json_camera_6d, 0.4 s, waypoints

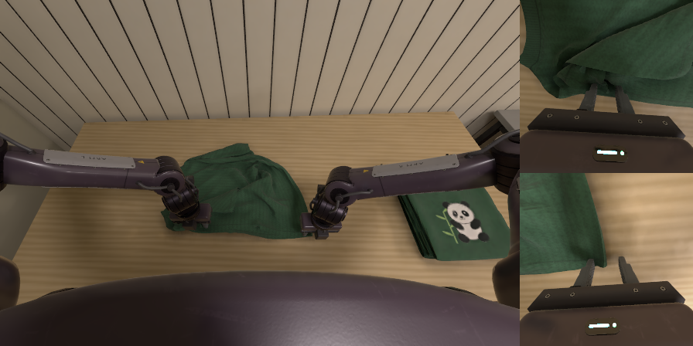R 175 196 721, 0 52 85, 100 -1 0, 44. L -201 170 725, 0 53 85, 100 0 0, 33. Base. Head 0 58. Camera 736, 0 -53 -85
{"right": {"position": [0.175, 0.196, 0.721], "rotation": [-0.007, -0.852, 0.523, 1.000, -0.008, 0.001], "gripper": 0.044}, "left": {"position": [-0.201, 0.170, 0.725], "rotation": [0.006, -0.848, 0.529, 1.000, 0.004, -0.005], "gripper": 0.033}, "base": [0.000, 0.000, 0.000], "head": [-0.003, 1.012]}

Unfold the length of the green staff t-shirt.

{"right": {"position": [0.176, 0.198, 0.724], "rotation": [0.001, -0.849, 0.528, 1.000, 0.000, -0.002], "gripper": 0.044}, "left": {"position": [-0.201, 0.174, 0.729], "rotation": [-0.002, -0.852, 0.524, 1.000, -0.004, -0.002], "gripper": 0.033}, "base": [0.000, 0.000, 0.000], "head": [-0.005, 1.011]}
